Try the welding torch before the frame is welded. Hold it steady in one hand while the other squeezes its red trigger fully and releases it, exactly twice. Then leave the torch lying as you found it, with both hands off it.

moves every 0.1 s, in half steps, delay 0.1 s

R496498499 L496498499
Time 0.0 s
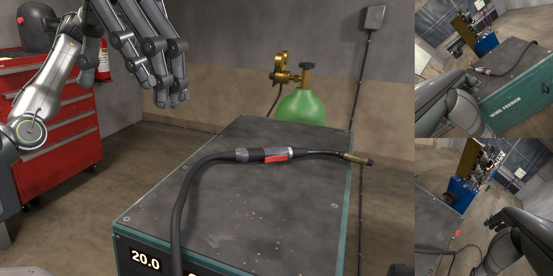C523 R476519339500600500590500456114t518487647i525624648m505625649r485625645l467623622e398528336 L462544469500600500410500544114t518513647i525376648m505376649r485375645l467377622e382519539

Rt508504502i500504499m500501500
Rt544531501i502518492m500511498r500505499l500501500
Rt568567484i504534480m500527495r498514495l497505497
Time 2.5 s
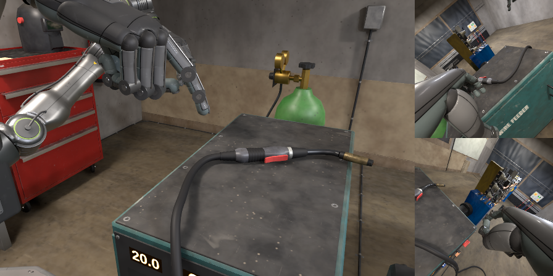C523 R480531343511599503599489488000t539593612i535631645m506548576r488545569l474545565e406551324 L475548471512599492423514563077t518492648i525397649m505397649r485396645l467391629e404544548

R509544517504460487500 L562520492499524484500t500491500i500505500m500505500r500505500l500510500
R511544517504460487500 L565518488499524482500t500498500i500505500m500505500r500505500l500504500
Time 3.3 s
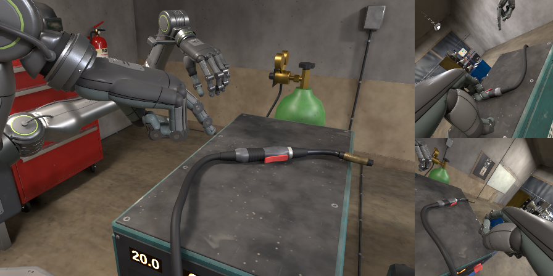C523 R486548350523596514589474537000t539593612i535631645m506548576r488545569l474545565e409573316 L503555465527595486450526582049t518476647i525411649m505409649r485409645l467406630e438573534

R523562529505446483500 L613520444515524481500i500499500
R524566537506456485500 L610520442518522483500
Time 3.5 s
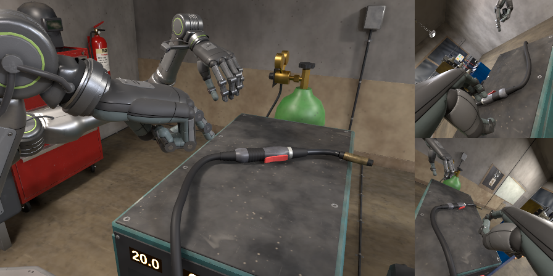C523 R489555354525595521577468555000t539593612i535631645m506548576r488545569l474545565e409581314 L516558460532594487460526588051t518478648i525410650m505410649r485409645l467406630e453580518

R529572544504470489500 L608520440520522485500
R533580552 L605524437522520484500
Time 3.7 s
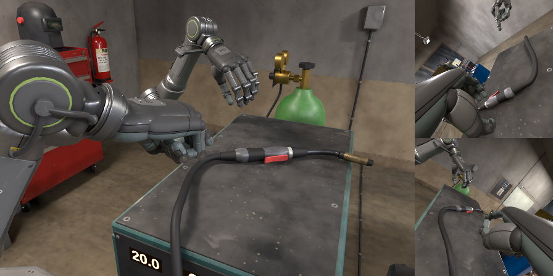C523 R491559356526594524570465562000t539593612i535631645m506548576r488545569l474545565e409583315 L524559456535593489466524591052t518479648i525410649m505409650r485409645l467406630e456581512

R535582557 L603528433524520486500
R535580555 L598538432524518488500
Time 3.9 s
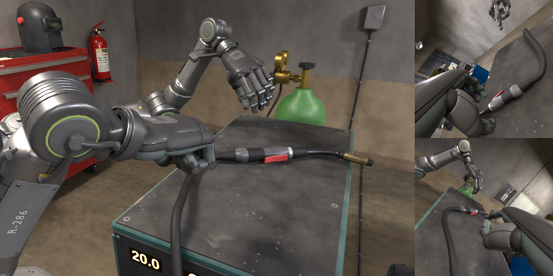C523 R494566361526593527565463566000t539593612i535631645m506548576r488545569l474545565e410588317 L534562451538592492473520594052t518479648i525410649m505409650r485409645l467406630e462581499

R533574553 L595546432527518490500
R528562546 L583550438525516490500
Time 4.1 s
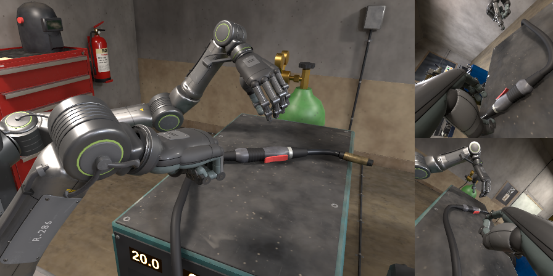C523 R498576367526593527565463566000t539593612i535631645m506548576r488545569l474545565e411595324 L545566443541591497481512597052t518479648i525410649m505409650r485409645l467406630e468578482

R522550539 L568544447523512490500
R514530524 L541528465517508491500
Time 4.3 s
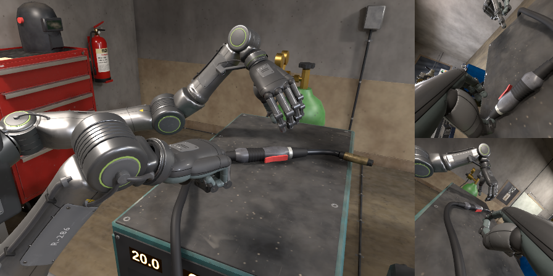C523 R500580370526593527565463566000t539593612i535631645m506548576r488545569l474545565e411596326 L551570439542591500486507599052t518479648i525410649m505409650r485409645l467406630e469576477

L518512483
R498500502 L504500497
